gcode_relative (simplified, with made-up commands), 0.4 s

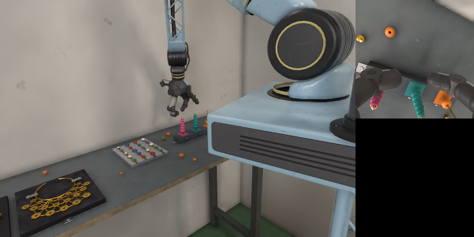R 667 -283 116, 13 -12 -98, 10 -99 13, 33, tips 0 -29 158, 30 124 157, 0 27 160, -30 124 157. Base. Camera -55 582 457, 62 -72 -31, -77 -63 -7

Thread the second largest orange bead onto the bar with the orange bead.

G91 G1 X34.3 Y33.0 Z-56.6 A-0.1 B-1.0 C-9.9 S33.0
